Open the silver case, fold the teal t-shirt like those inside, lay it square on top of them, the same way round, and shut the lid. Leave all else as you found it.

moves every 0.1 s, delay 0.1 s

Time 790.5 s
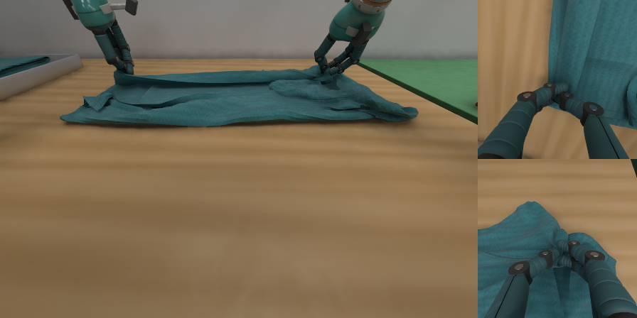C542 R554532371499583556600500502000t500496645i512507648m488508642e599503282 L429532364501599517518516403000t500499643i512508642m488489645e395469288 E500542

Ri500471484
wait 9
Rt500526483i500474486m500491496
Rt500509492i500490493m500501500
Rt500486499i500511498m500514503
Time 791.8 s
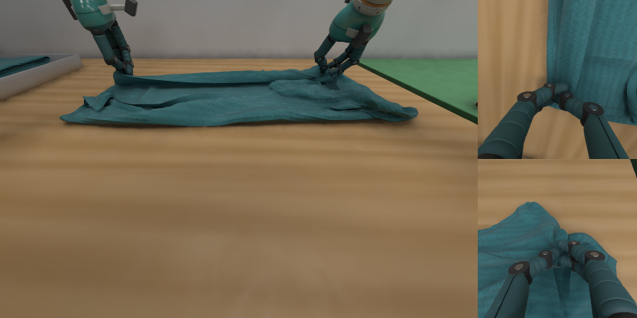C542 R554532371499583556600500502000t500496645i512507648m488508642e599503282 L429532364501599516516516403000t500499643i512508642m488489645e395469288 E500542

Rt500477501i500520499m500519504
Rt500474502i500522500m500518504
Rt500484501i500514500m500510502
Rt500495500i500505500m500504501
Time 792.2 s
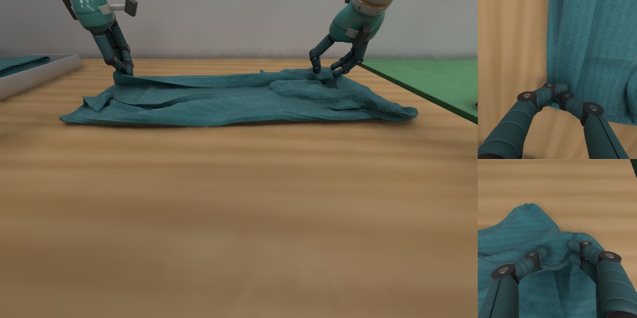C542 R554532371499583556600500502038t500471645i512526646m488526647e599503282 L429532364501599516516516403000t500499643i512508642m488489645e395469288 E500542

hold
Rt500502500i500498500m500498500
Rt500507499i500495499m500494499
Rt500511497i500492498m500490497
Rt500508498i500494499m500493498
Rt500495501i500504501m500505501
